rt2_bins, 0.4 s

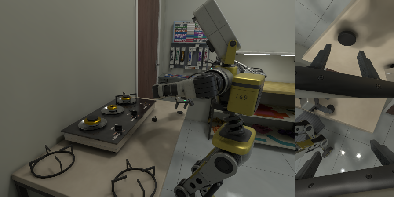R 275 -413 234, 28 38 -88, 81 -59 0, 110. L 370 -193 52, 37 -28 -88, 63 78 1, 60. Base. Camera -187 874 517, 61 -73 -32, -77 -64 2

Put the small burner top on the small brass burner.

0 128 128 128 128 128 128 0 128 127 125 127 128 127 117 128 128 128
